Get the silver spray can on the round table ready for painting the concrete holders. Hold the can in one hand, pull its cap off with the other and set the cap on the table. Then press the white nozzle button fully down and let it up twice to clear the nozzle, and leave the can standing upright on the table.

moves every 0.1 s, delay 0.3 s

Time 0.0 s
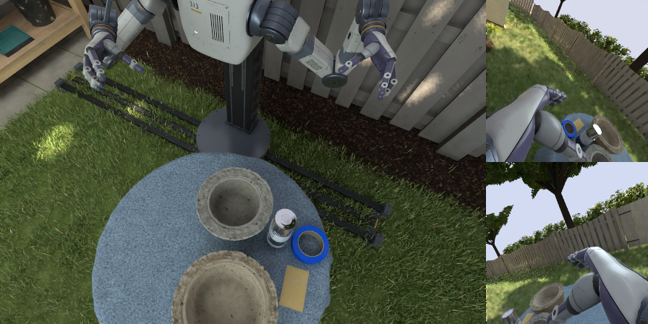C560 R426622383570533437450460424096t515488623i521606624m504606625r487607622l472604602e369679475 L579625382437537432426500568096t515512623i521394624m504394625r487393622l472396602e594687458

hold
B500504500
B500513500
B500526500
B500539500
B500550500
B500559500
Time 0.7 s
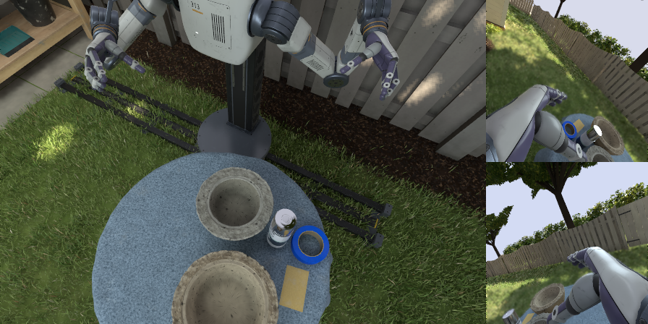C560 R428622382570533436450460424096t515488623i521606624m504606625r487607622l472604602e371679474 L581625381437537431426500568096t515512623i521394624m504394625r487393622l472396602e596687457

B500563500
B500565500
B500564500
B500560500
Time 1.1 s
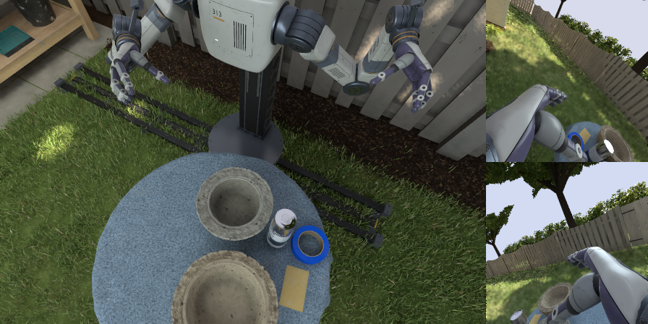C560 R448622371570533437450460424096t515488623i521606624m504606625r487607622l472604602e388679464 L601625370437537431426500568096t515512623i521394624m504394625r487393622l472396602e613687448

B500553500
B500543500
B500532500
B500520500
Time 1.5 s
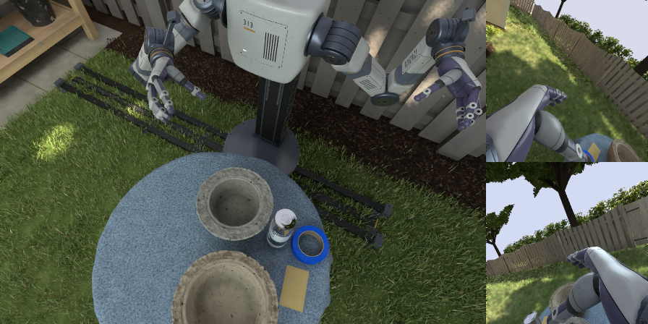C560 R472622358570533437450459424096t515488623i521606624m504606625r487607622l472604602e412679451 L625625357437537432426500568096t515512623i521394624m504394625r487393622l472396602e637687435

hold
hold
hold
hold
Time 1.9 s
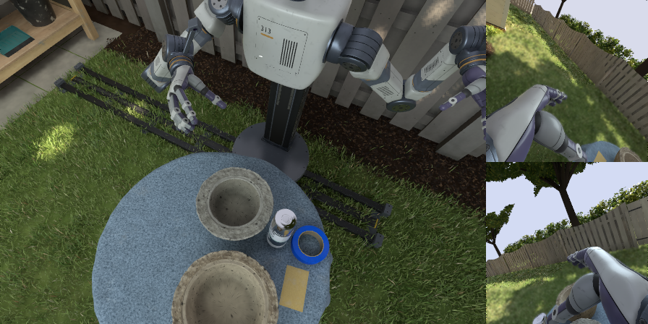C560 R483622352570533437450459424096t515488623i521606624m504606625r487607622l472604602e425679444 L636625351437536432426499568096t515512623i521394624m504394625r487393622l472396602e650687427

hold
hold
hold
hold
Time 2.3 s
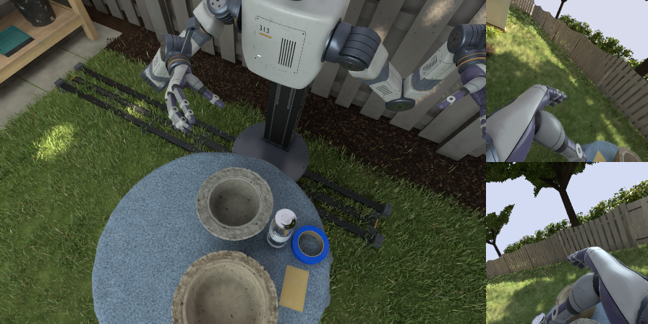C560 R481622353570533437450460424096t515488623i521606624m504606625r487607622l472604602e425679444 L635625352437537432426500568096t515512623i521394624m504394625r487393622l472396602e649687428

R503504496501500500500 L494505494500503499500r500501500
R507508492503499500500t500501500i500499500r500499500 L487512486501506499500t500499500i500501500l500501500
R509512488504498501500m500499500 L478520476501509498500t500494502i500503501m500502500
R510514486505498501500i500499500r500499500l500499501 L472526471501512497500t500498501i500501501r500501500l500501500
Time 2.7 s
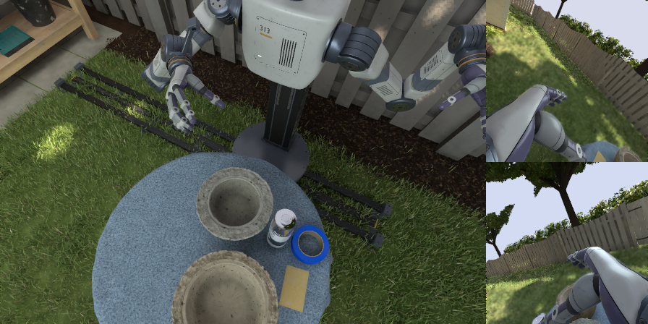C560 R482622353570533437450460424096t515488623i521606624m504606625r487607622l472604602e425679444 L635625351437537432427500568096t515512623i521394624m504394625r487393622l472396602e650687427

R512517483506498501500m500499500 L467529469501514496500t500501500
R514519481507498501500t500501501m500498500r500499500 L465529468501515496500t500501500m500501500r500501500l500500501
R516521480508498501500 L463529468501515496500r500501500
R516521479508498501500i500499501m500498500r500498500l500499500 L463530469501514496500t500498501i500499500r500501500l500501501
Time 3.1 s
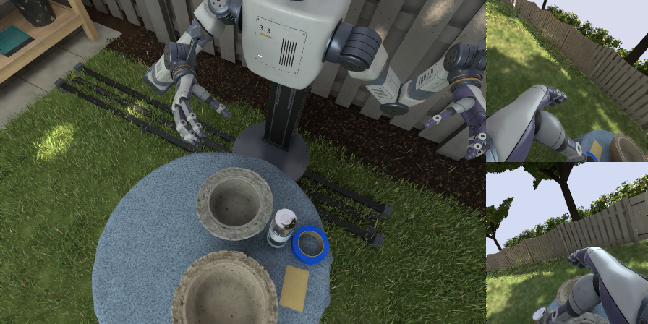C560 R486627348571537441452464420096t515489623i521604624m504606625r487605622l472604603e427680441 L625634342429540442437501578096t515509624i521396625m504395625r487395622l472397602e647690426

R516521478508498501500r500499500 L461531470501514496500t500499500m500501500r500501500
R516522478508498501500t500502501i500498501m500499500r500499500l500499501 L460530471501515496500t500499500r500501500
R517522479507498501500m500499500r500499500 L460529473501515496500i500501500m500502500r500501500
R517522479507497502500 L459530473501515496500m500501500r500501500l500501501
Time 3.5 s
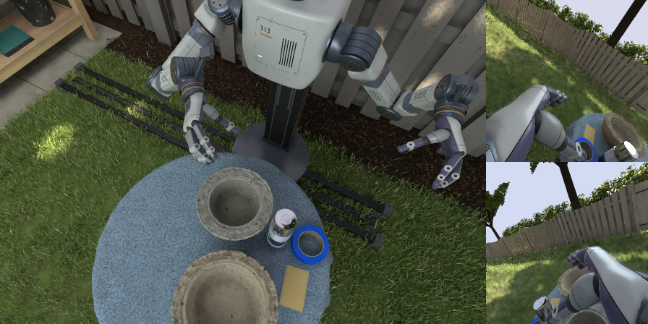C560 R492635341572544446455471416096t515490624i521604625m504604625r488604622l472603603e430679434 L611645331421544457453503588096t515509624i521397625m504396625r488396622l472397603e645693422

R516522479508497502500t500505501i500497501m500499500r500499500e514499483 L458529475501514496500i500501500m500501500r500501500
R516522478508498501500t500501500i500498500m500498500r500498500l500499501 L457529476501514496500i500501500r500502500
R517522478508498501500t500506501 L456529477501514496500t500495502i500503501m500502500
R516521479508498501500t500499499m500498500 L455529478501514496500t500499500i500501500m500501500l500499500
